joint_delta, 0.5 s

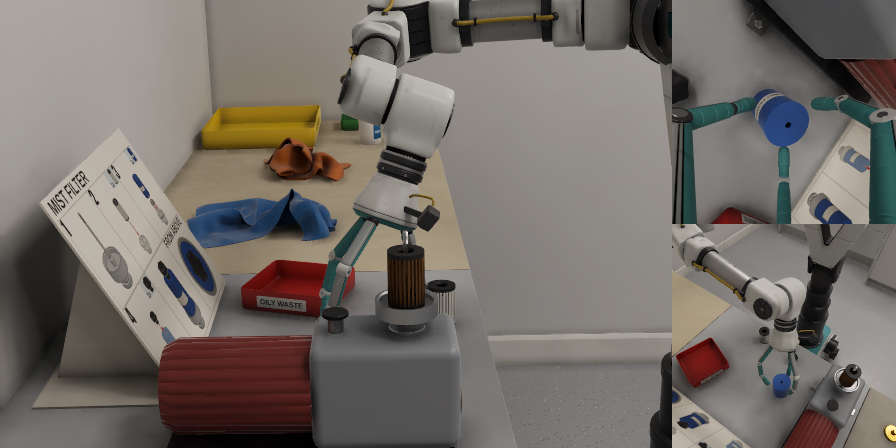R joints 92 20 -97 105 -115 70 -93, 516 110 67, 35 21 -91, 93 2 36, 76, tips 0 -45 199, 38 22 199, -38 22 200. Torso joints 312. Camera 508 1305 577, 1 -96 -30, -100 0 -3

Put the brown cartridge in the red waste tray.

R578467568491608558455501t500500500i501500500m499500500
